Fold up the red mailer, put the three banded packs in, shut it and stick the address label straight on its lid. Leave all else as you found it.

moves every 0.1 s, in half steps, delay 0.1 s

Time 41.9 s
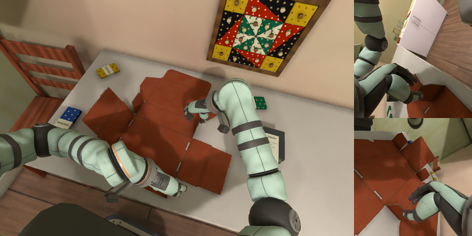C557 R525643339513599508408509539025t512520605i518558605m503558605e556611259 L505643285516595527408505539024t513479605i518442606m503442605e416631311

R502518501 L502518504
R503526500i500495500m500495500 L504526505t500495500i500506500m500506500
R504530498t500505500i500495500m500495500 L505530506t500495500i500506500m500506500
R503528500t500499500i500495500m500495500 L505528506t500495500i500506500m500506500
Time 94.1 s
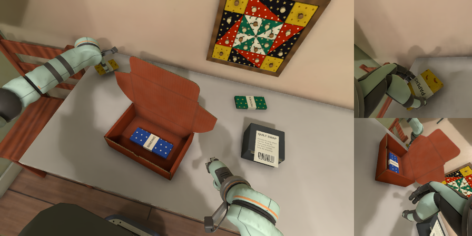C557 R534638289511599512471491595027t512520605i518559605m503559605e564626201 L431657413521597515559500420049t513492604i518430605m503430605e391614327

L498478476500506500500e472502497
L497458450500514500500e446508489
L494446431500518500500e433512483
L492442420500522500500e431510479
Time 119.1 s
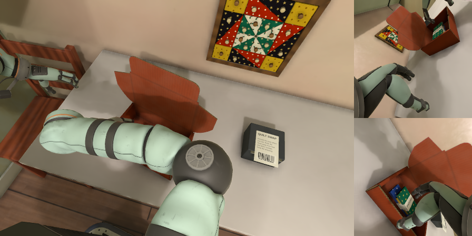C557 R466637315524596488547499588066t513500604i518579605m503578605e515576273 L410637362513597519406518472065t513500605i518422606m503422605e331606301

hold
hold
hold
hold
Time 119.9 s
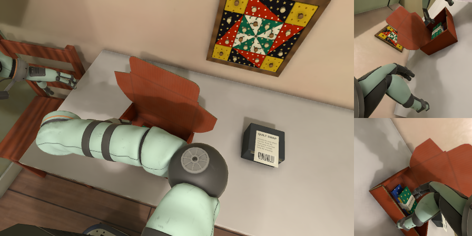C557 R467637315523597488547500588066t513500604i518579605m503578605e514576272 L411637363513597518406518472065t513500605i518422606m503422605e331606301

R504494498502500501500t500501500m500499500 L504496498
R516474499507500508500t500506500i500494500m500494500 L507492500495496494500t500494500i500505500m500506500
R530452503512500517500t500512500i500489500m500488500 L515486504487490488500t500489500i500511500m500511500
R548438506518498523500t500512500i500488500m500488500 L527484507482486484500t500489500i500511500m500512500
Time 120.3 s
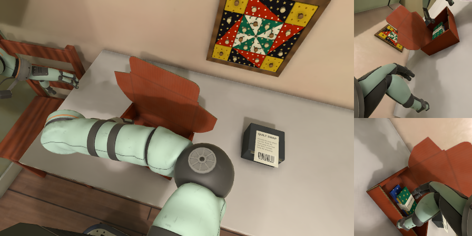C557 R469636316520597489547500588063t513501605i518577605m503577605e517576271 L412637363514598517406519470063t513499605i518423606m503423606e331606301

R558428509520498527500t500511500i500489500m500488500 L534484511482484481500t500489500i500511500m500512500
R562424511520498527500t500511500i500490500m500495500 L534482511480482480500t500490500i500510500
R560424510521500528500t500505500i500495500m500495500 L532482511478482479500t500492500i500505500m500506500
R556424509521500528500t500503500i500496500m500496500 L530482510478482479500t500497500i500504500m500504500
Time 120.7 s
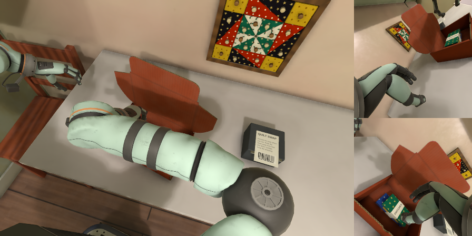C557 R480621319501600504546496589035t513515605i518563606m503563605e534573260 L419634366526596504414525456036t513486605i518437606m503437606e336608304

R556424509520498527500t500499500m500499500 L530484510480482480500m500501500
R555424513519498524500t500505499i500495499m500499499 L533484509480482480500t500496499i500505499m500502499
R551422518519500522500t500502500i500499500m500499500 L533484509480482480500t500498500i500501500m500501500
R541416525516500512500t500504499i500497499 L532484511480482480500
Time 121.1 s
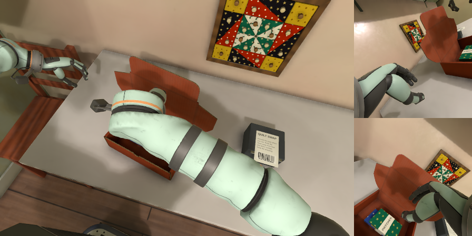C557 R491605322481596519547492588029t513518605i518559605m503560605e547571246 L427631368541591493425529440028t513482605i518441605m503440605e341609306

R531416535513500502500t500509498i500495499m500496499 L532482511478482479500
R528432546512500497500t499500500i500501500m500499500 L529484511478482479500
R529454554508500496500 L529486511480482480500
R530482557505500496500i500504501 L530486507480484480500
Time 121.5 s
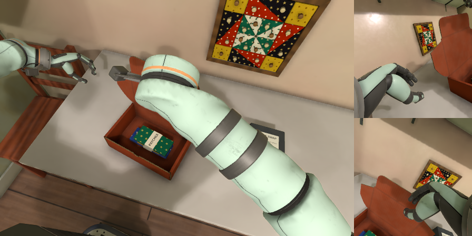C557 R500588330476593529547485587019t513525603i518555604m503558605e548567243 L434628371556581485439528426026t513480605i518442606m503441606e345611308

R527504550 L530486503478484479500
R517508528 L527490497478482479500
R505502506 L523492492480482480500
L521492488480482480500
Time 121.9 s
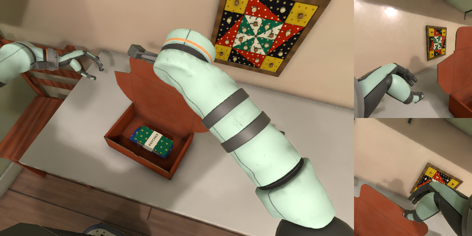C557 R505587341478593530546483587025t512521604i518559605m503558605e546569247 L441626372570569480453523415026t513480605i518442606m503441606e349613308

L521492488478482479500
L523492489478482479500
L523494489480482480500
L523494489480482480500
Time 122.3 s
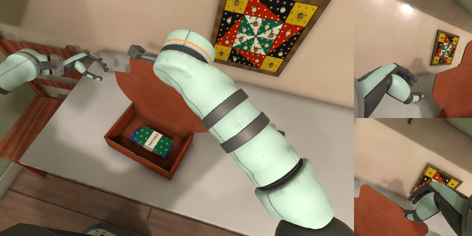C557 R505587341478593531547482587025t512521604i518559605m503558605e546569247 L446624370582553481469514406026t513480605i518442606m503441606e350616307

R500498497 L523492489480484480500
L519494492482486481500
L514496491486488485500
L508496493492492491500
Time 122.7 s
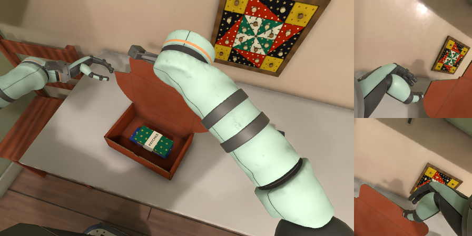C557 R505587341478593531547482587025t512521604i518559605m503558605e546569247 L451623369591538484482503402026t513480605i518442606m503441606e352621304

L502496497
hold
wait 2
L500496497
hold
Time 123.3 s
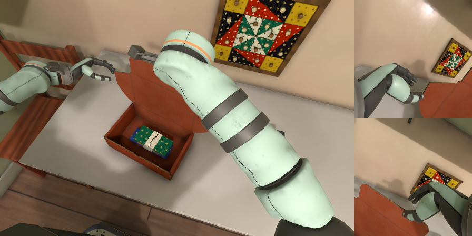C557 R505587341478593531547482587025t512521604i518559605m503558605e546569247 L453623368593534486486500401026t513480605i518442606m503441606e354623303

R498496496
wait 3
R498508499t500505500i500495500m500495500
R497520498
R498530496i500494500m500495500
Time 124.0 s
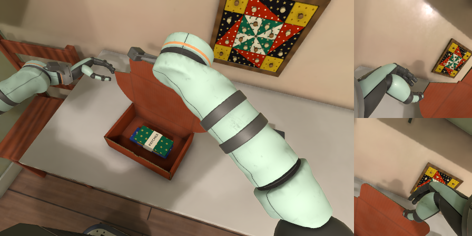C557 R505589341478593531547482587021t512522604i518557606m503556605e546570247 L453623368593534486486500401026t513480605i518442606m503441606e354623303

R498534496t500504500i500494500m500495500
R500530497t500503500i500494500m500495500
R500522497t500503500i500494500m500495500
R500510497t500504500i500494500m500495500
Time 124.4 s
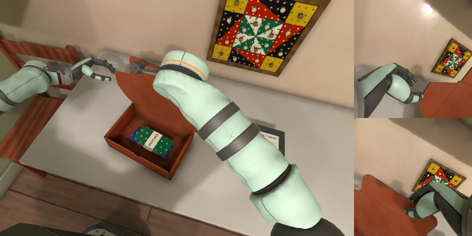C557 R505596341478593531547482587010t513527604i518549606m503550605e546574247 L453623368593534486486500401026t513480605i518442606m503441606e354623303

Rt500504500i500494500m500495500
Rt500504500i500495499m500495500
Rt500504500i500496499m500495500
Rt500501500m500499500
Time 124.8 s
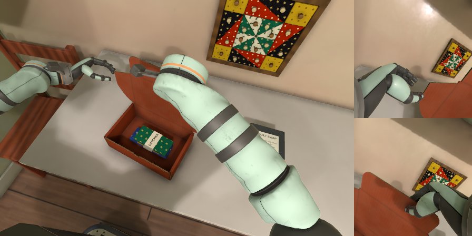C557 R505597341478593531547482587001t513530605i518544606m503544605e546575247 L453623368593534486486500401026t513480605i518442606m503441606e354623303

Rt502515494i499489495m500496497
Rt504528485i497480490m501492494
Rt505536478i497474485m501489493
Ri496475485
R499498494508500496500t505533479i496474484m500488493
